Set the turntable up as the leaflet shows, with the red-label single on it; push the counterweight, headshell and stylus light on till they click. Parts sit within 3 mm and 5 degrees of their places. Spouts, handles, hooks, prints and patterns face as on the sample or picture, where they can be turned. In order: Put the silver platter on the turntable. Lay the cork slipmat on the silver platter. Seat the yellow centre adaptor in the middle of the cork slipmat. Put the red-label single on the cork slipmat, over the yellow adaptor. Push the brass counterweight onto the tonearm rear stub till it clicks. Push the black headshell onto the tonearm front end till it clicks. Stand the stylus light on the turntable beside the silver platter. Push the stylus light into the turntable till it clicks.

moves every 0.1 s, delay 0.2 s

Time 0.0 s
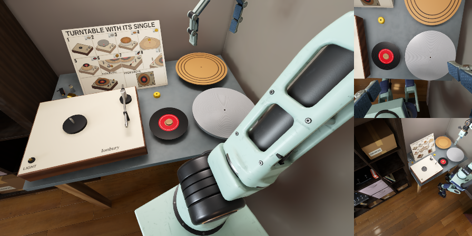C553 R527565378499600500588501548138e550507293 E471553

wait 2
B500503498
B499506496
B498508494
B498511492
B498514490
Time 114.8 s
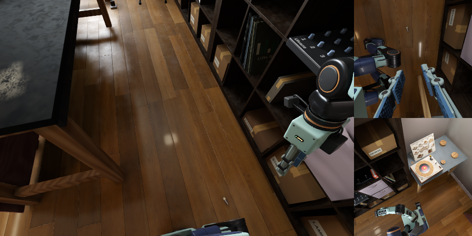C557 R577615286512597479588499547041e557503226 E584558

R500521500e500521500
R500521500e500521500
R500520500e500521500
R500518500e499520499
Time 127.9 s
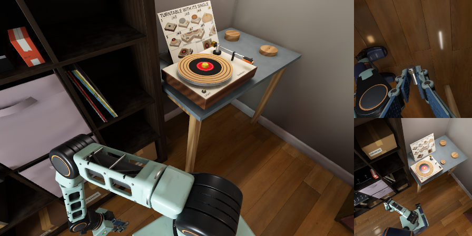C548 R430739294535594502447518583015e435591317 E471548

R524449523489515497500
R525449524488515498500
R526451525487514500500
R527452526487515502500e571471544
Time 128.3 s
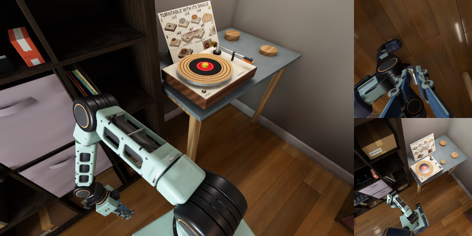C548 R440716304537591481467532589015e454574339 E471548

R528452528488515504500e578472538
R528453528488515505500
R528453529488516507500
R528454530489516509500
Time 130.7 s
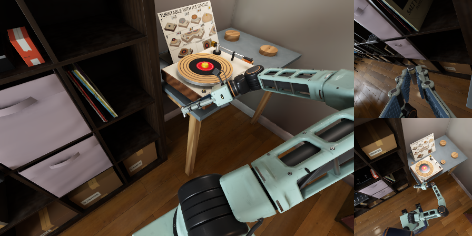C548 R513619379413550506527536589015e592550295 E471548

R527481529515516505500
R526484529515515504500
R526487528515515503500
R524494526514514502500
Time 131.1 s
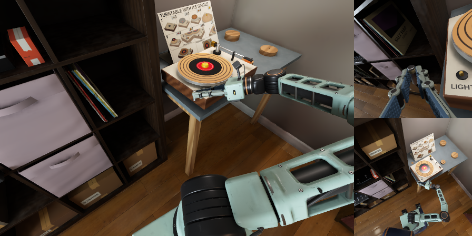C548 R525610391415538535545519587015e598556283 E471548

R520501521512512501500
R514507515509510500500
R508510508506507500500
R503508503504504500500
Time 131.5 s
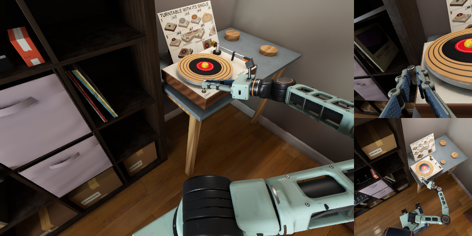C548 R535608402423527557560504580015e602567277 E471548

R501505502
R500502500500501500500
R500501500
hold
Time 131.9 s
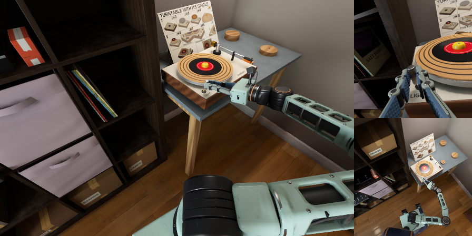C548 R536611403426524563565500576015e603571276 E471548

hold
R498503503500500499500
R497505505
R497505505
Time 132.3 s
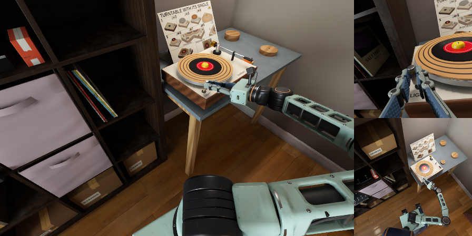C547 R536611403426525563565500576015e603571276 E471548

R498503503
R499502502
hold
hold
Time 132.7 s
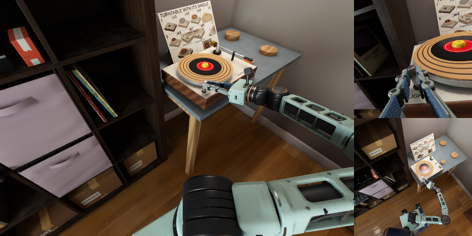C548 R535613405426525563565500576015e603572278 E471548

hold
R500500500
R500502500
R500504500
R500505500
R500506500
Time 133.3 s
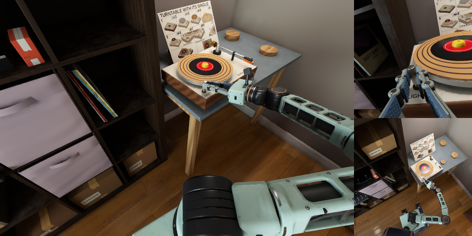C548 R535613405427525563565500576015e603573278 E471548

R500507500500500499500
R500508500
R500509500498500498500
R500510500
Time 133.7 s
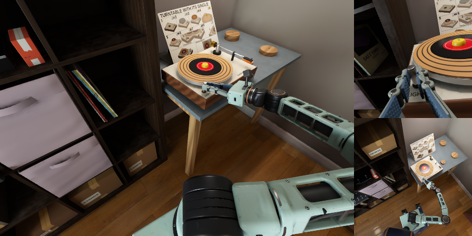C547 R535614405426524563565499576015e603575278 E471548

hold
R500501501500500500500
R500501501499500499500
hold
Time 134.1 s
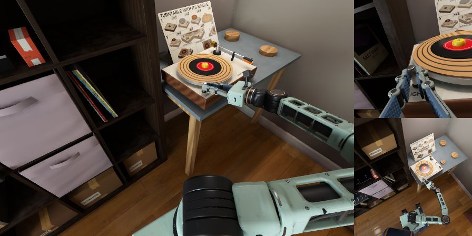C547 R535615405426524563565498576015e603575278 E471548

hold
hold
hold
R500502500499500500500
R500504500498500500500
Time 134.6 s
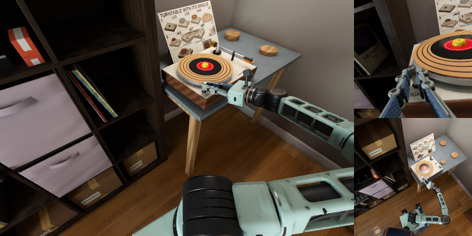C547 R535614405427525563565499576015e603574278 E471548

R500506500498500499500
R500509500498500499500
R501511500
R501513500497500498500
R500514500
